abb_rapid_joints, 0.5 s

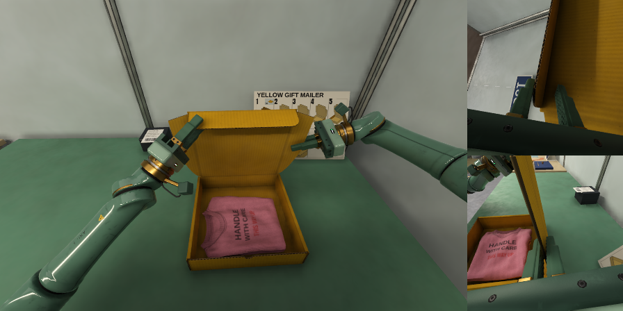R joints 89 40 -83 52 -50 87 -129, 635 -188 211, 6 94 -33, 97 2 22, 6. L joints 34 28 -30 115 27 -1 -102, 566 85 319, 66 -60 45, 60 4 -80, 32. Torso joints 279. Base. Head 0 38. Camera 177 0 527, 79 0 -61, 0 -100 0
T_ROB_R: MoveAbsJ [88.8,39.5,-83.2,52.3,-50.3,86.8,-129.0], vmax, fine, tool0;
T_ROB_R: g_MoveTo 6.1;
T_ROB_L: MoveAbsJ [34.4,28.3,-30.2,114.7,27.1,-0.6,-101.8], vmax, fine, tool0;
T_ROB_L: g_MoveTo 32.2;
Set_torso [278.6];
Set_base [0.0,0.0,0.0];
Set_head [0.0,37.7];

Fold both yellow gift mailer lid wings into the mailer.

T_ROB_R: g_MoveTo 8.0;
T_ROB_L: MoveAbsJ [32.5,22.3,-21.6,125.2,38.8,-33.7,-86.9], vmax, fine, tool0;
T_ROB_L: g_MoveTo 36.3;
Set_base [0.1,0.0,0.0];
